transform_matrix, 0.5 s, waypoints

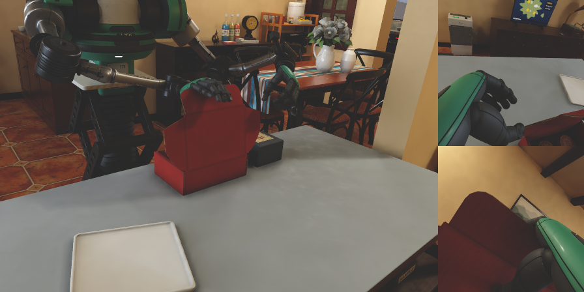R 542 55 229, 84 -1 -54, 54 0 84, 81, tips 15 -1 124, 21 94 125, 4 95 125, -13 95 121, -28 96 106. L 545 255 234, -1 -77 -64, -100 1 0, 32, tips 15 -23 124, 21 -70 125, 4 -70 125, -12 -71 122, -27 -73 109. Base. Camera 1246 -536 503, -70 60 -38, 63 78 6
right matrix: 0.010 0.541 0.841 0.542 1.000 -0.001 -0.011 0.055 -0.005 0.841 -0.541 0.229; gripper: 0.081; thumb: 0.015 -0.001 0.124; index: 0.021 0.094 0.125; middle: 0.004 0.095 0.125; ring: -0.013 0.095 0.121; little: -0.028 0.096 0.106
left matrix: -0.011 -1.000 -0.010 0.545 -0.644 0.015 -0.765 0.255 0.765 -0.002 -0.644 0.234; gripper: 0.032; thumb: 0.015 -0.023 0.124; index: 0.021 -0.070 0.125; middle: 0.004 -0.070 0.125; ring: -0.012 -0.071 0.122; little: -0.027 -0.073 0.109
base: 0.000 0.000 0.000

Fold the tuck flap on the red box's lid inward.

right matrix: 0.011 0.366 0.931 0.526 1.000 -0.017 -0.005 0.055 0.014 0.930 -0.366 0.176; gripper: 0.080; thumb: 0.015 0.000 0.125; little: -0.027 0.096 0.106
left matrix: -0.008 -1.000 -0.012 0.548 -0.643 0.015 -0.765 0.255 0.766 0.002 -0.643 0.233; index: 0.021 -0.070 0.126; little: -0.027 -0.074 0.109
